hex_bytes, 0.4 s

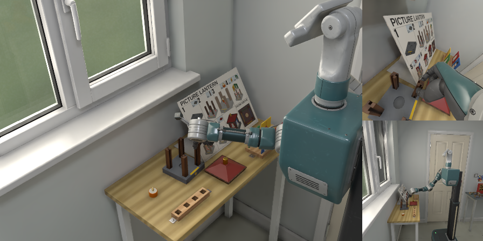R 21 1063 1358, -27 93 24, 61 -3 79, 6, tips 16 32 124, 16 61 126, 6 45 62, -10 42 56, -22 42 51. Base. Camera 1192, -3 57 82, 100 5 0

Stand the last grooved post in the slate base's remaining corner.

8108067E3800800800E2F7FB78C8107FD872812800800800800800800800800800800800800
